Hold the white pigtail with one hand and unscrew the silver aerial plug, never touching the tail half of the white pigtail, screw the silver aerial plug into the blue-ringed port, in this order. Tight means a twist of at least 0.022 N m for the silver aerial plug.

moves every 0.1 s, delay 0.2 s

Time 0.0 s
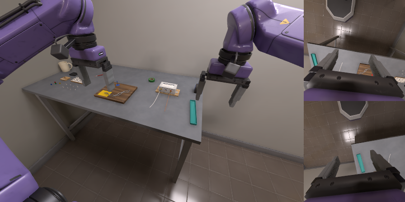C538 R552561325500600500407500536094e589526252 L453554339500600500406500535094e394538293 E520539

hold
B500500505
B500500518
L499500500 B500500536
Re502504503 B500500553
R496500500 B500500564
L497500499 B500500570
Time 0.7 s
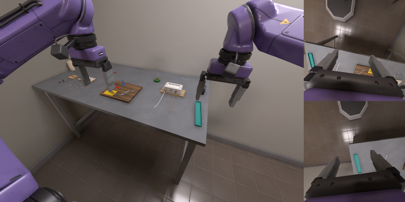C538 R552561325500600500407499536094e588526252 L453554339500600500406500535094e394538293 E520539

B500500569
R500500500 B500500563
B500500552
R501500500 B500500536
R502500500 L502500500 B500500518
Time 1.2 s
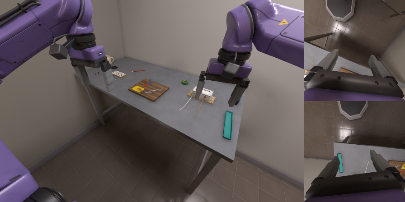C538 R552561325500600500407500536094e589527253 L453554338500600500406500535094e394538293 E520539

R503500499 B504500506
Re499496496 L504499500 B513500503
B526500506
B537500510
B547501514
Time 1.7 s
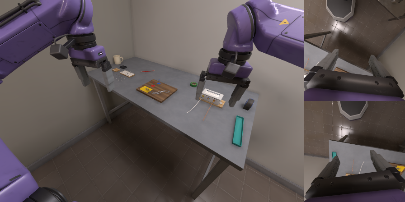C538 R552561326500600501407500536094e589526254 L453554339500600500406500535094e394538295 E520539

B555501518
B562501519
L500500501 B567501519
R501500501e502503503 B570501521
L500501502 B570501521
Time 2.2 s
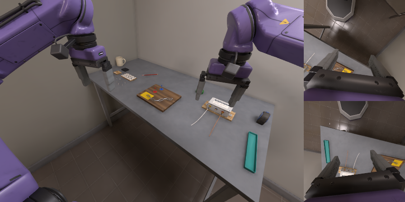C538 R552561325500600500407500536094e589526253 L453554339500600500406500535094e395538293 E520539

L499501501 B568501521
B564501520
B558501518
Re498497498 L500499498 B550501515
L500499498 B541501512
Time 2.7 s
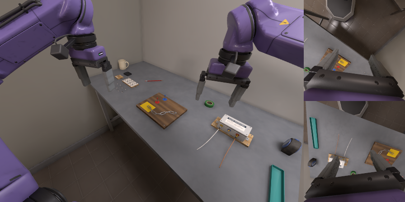C538 R552561325500600500407500536094e589527252 L453555338500600500406500535094e394538292 E520539

B530501509
B518500504
hold
hold
hold
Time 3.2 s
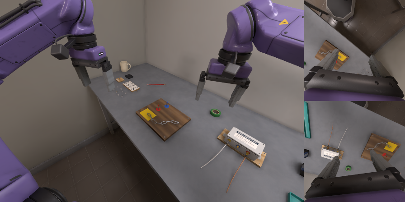C538 R552562325500600500407500536094e589526251 L453555338500600499406500535094e394538292 E520539

hold
hold
hold
hold
hold
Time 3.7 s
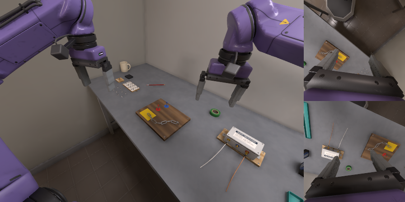C538 R552561325500600500407500536094e589526252 L453555339500600500406500535094e394538293 E520539

E496500
E478501
E447503
E412506
E382507
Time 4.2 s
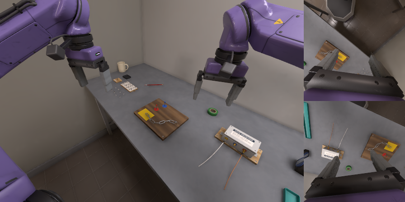C539 R545561329500600500404500529094e587526258 L445554335500600500404500529094e390538285 E515539

E366508
E366508
E382507
E413506
E449503
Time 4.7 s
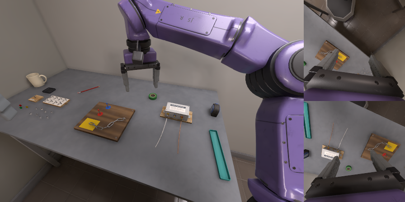C541 R477560338500600500406500466094e552525306 L393554283500600500406500466094e378537211 E479541

hold
hold
hold
hold
hold
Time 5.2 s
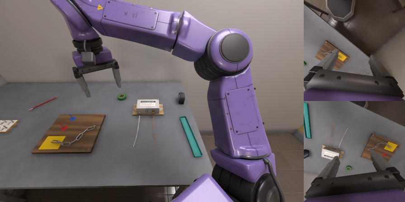C541 R458560332500600500413500450094e538525315 L385553264500600500414500450094e383537190 E469542

hold
R502500501500503500490 L502502502501503500489
R504501502500508500480 L505504505502507500478
R507502505500516500500 L511510511504516500500
R511504508500524500490 L517515518507524501490
R515506512500535500500 L525521526510535502500
R519508515500544500490 L531527533512544504489
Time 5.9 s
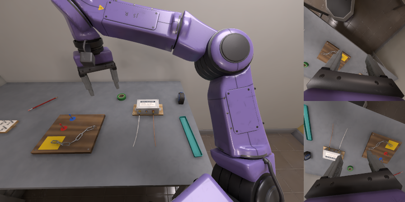C541 R459561333500600500409500459064e540525315 L387555266500600502409501458062e381540191 E469542

R522511517500554500500 L539532541515554507500e482530521
R523513520500561500490 L546536547517561511489e483531525
R524516521500566500500 L551539551519565514500
R523518522499568500500 L554540553519567517500
R522520522499569500500 L557540554519567521500
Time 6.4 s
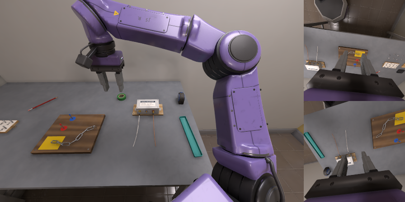C541 R467564339500600500403500523044e547527318 L401567280499598520403495522040e375550199 E469542

R520521522500570500500 L559540554519566525500e493524542
R518523522500570500500 L561539555520565528500e497525549
R517525522500570500500 L563539556520563531500e500528555
R515527522500570500500 L565539557520561534500e506527560
R513528523500570500500 L567539557519559537500e513529566
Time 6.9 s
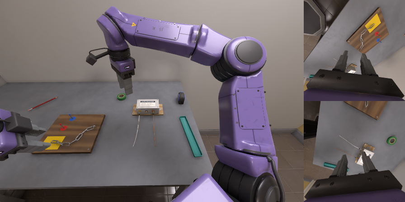C541 R475572348500600500461500592044e554532322 L423582301499590544460459582040e373559216 E469542

R512529522500570500500 L569539557519558541500e520529568
R510531522500569500500 L571539557519555543500e527531569
R508533522500569500500 L572539558519553546500e535529568
R506534522500568499500 L573538557519550548500e542524565
R505533520500565500500 L570536554519545548500e547518559
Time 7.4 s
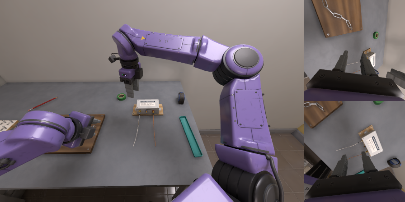C541 R480584356499600500551500586044e558537325 L449598323500576565551444565040e382570243 E469542

R504531518500559500500 L565532549517539545500e549513552
R502527515500550500500 L555527541515531539500e544508541
R501522512500541500500 L546522533512525533500e539503532
R500517509501530500500 L533517524509518525500e531503523
R499511506501520500500 L522511517507512517500
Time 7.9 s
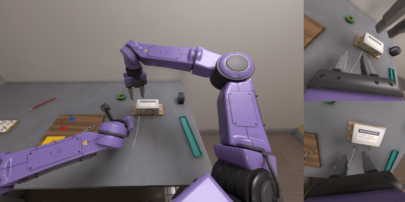C541 R482596364500600499598500522044e558543329 L474611342500559581597481513040e399575262 E469542

R500506503501511500500 L512506509
R500503501 L506504504502503505500
L502501501501501502500
hold
hold
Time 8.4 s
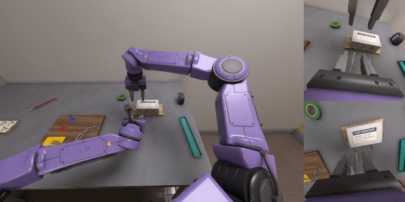C541 R482601366500600500600500499044e558545330 L482615347501553585600500499040e405576266 E469542

R500502500500500500487 L500501500500500500494
R500505499500500500479 L500502501500500500486
R500511498 L500505503
R500517496500500500494 L500508506500500500494
R501523493 L501512512
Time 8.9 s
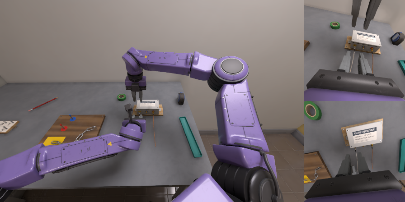C541 R482602366500600500600500499023e558545330 L482616348501552585600500499026e406576266 E469542

R501529491 L501514517
R502533490500501500500 L501515518500501500500
R502535491 L501516516e506511503
R501535494 L501517511
R500535496 L500517505
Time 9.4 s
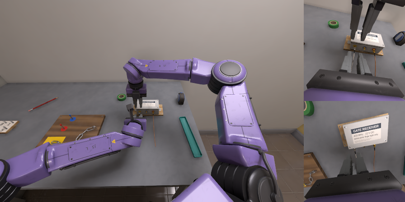C541 R482613363500600500600500498017e560549331 L482621354501552585600500498020e408578268 E469542

R500530499 L500514502
R500527499500500500496 L500512500500500500496
R500519499 L500509500
R500514499 L500506500
R500507500
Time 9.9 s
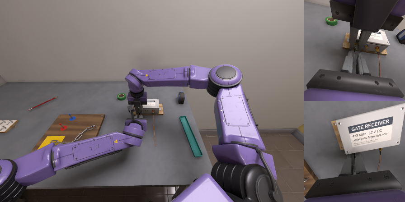C541 R482624362500600500600500498013e560553333 L482625355502553585600500498016e409580268 E469542

hold
hold
hold
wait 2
L500500500500500500497
hold
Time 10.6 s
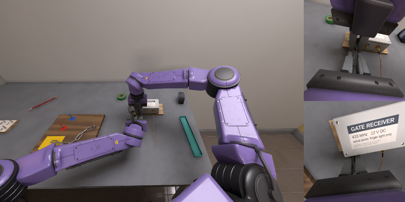C541 R482625362500600500600500498013e560554333 L482626355502553585600500498016e409580268 E469542

L500500500500500500497
hold
L500500500500500500497
hold
L500500499500500500497
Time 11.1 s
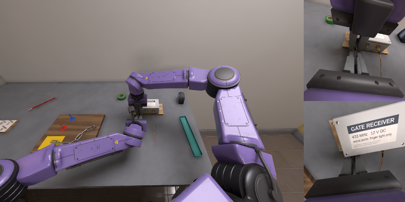C541 R482625362500600500600500498013e560554333 L482626355502553585600500498004e410580268 E469542

hold
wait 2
R502500499
R504501499
R504504499
R502508499
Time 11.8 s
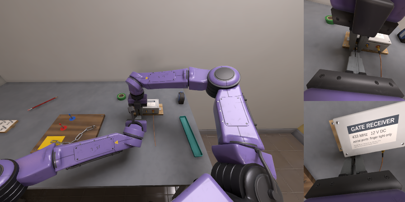C541 R483625362500600500600500498013e560554333 L482626355502553585600500498001e410580268 E469542

R501511499
R501513500
R502514500
R501512500
R498510500
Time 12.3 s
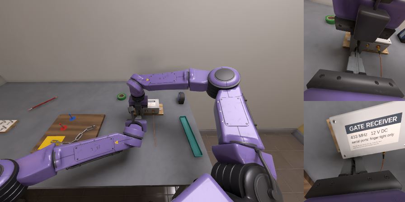C541 R483629362500600500600500498014e561556334 L482626355502553585600500498001e410580268 E469542

R495506499
R495501499
R496493500
R497488500
R497486500 L499500499
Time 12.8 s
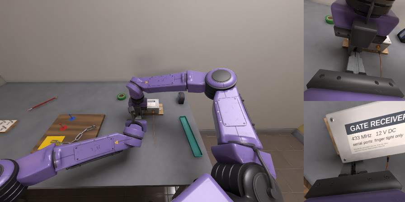C541 R482631362500600500600500498013e559557334 L482626355502553585600500498001e409580268 E469542

R498486499
R499487499 L500500499
R501490500
R502493500
hold
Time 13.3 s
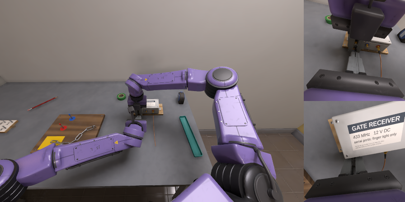C541 R482627362500600500600500498013e559554333 L482626355502553585600500498001e409580268 E469542

hold
hold
hold
R500500499
hold
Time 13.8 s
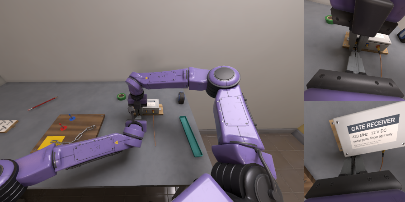C541 R482625362500600500600500498013e560554333 L482626355502553585600500498001e409580268 E469542

hold
R502500500
R504500499
R504503499
R503506499
R501510500
R501512500
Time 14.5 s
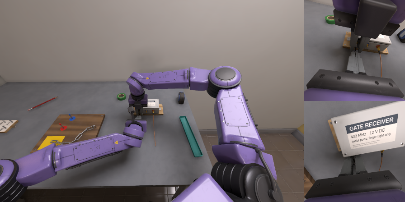C541 R483626362500600501600500498014e561554333 L482626355502553585600500498001e409580268 E469542

R501513500
R501512500
R498508499
R495505499
R495500499
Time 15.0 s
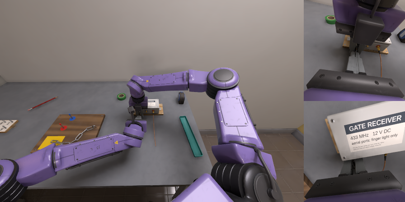C541 R483630362500600501600500498013e560556334 L482626355502553585600500498001e410580268 E469542

R496494500
R496490500
R497487500
R498488500
R499488500 L500500499
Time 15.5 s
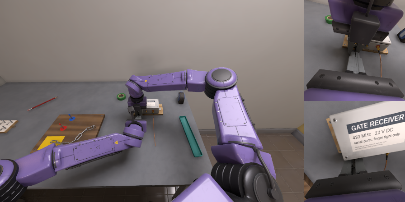C541 R482629362500600500600500498013e559556334 L482626355502553585600500498001e409580268 E469542

R500490500
R502494499
hold
R502499499
hold
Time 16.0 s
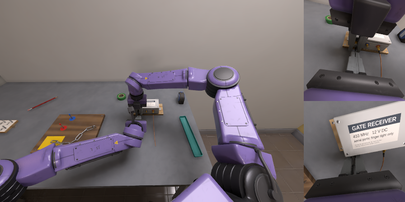C541 R482626362500600500600500498013e560554333 L482626355502553585600500498001e409580268 E469542

hold
hold
R500500500500500508503
R499500500500500516500
R499500499499500528500
R499499499500500536500
